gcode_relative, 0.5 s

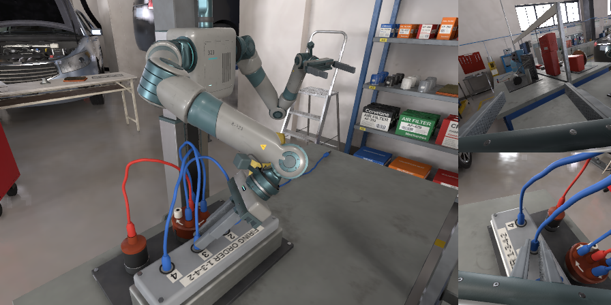R 582 -611 137, -47 -55 -69, -77 64 1, 16. L 551 271 379, 85 -52 -7, -52 -85 -10, 128. Base. Camera 913 -937 573, -55 71 -44, 79 62 1

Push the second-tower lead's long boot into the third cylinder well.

T1 G91 G1 X1.1 Y-0.3 Z8.7 A0.2 B0.4 C-0.4 S0.4
T2 G91 G1 X1.0 Y-0.6 Z-0.4
